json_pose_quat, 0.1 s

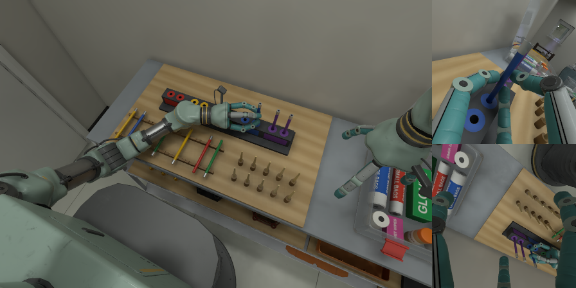R 460 -349 1092, 0 0 -100, -13 99 0, 142, tips 0 -82 147, 71 41 147, -71 41 147. L 604 -66 915, 42 -91 -1, -45 -22 86, 18, tips 0 18 146, 13 -8 147, -16 -9 147. Base. Camera 161 -168 1565, 40 24 -89, 45 -89 -4
{"right": {"position": [0.460, -0.349, 1.092], "rotation": [0.000, -0.064, 0.998, 0.001], "gripper": 0.142, "thumb": [0.000, -0.082, 0.147], "index": [0.071, 0.041, 0.147], "middle": [-0.071, 0.041, 0.147]}, "left": {"position": [0.604, -0.066, 0.915], "rotation": [0.623, 0.711, -0.034, 0.324], "gripper": 0.018, "thumb": [0.000, 0.018, 0.146], "index": [0.013, -0.008, 0.147], "middle": [-0.016, -0.009, 0.147]}, "base": [0.000, 0.000, 0.000]}

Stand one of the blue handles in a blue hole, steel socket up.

{"left": {"position": [0.594, -0.043, 0.930], "rotation": [0.616, 0.720, -0.043, 0.316], "gripper": 0.026, "thumb": [0.000, 0.023, 0.146], "index": [0.015, -0.009, 0.147], "middle": [-0.020, -0.012, 0.147]}}
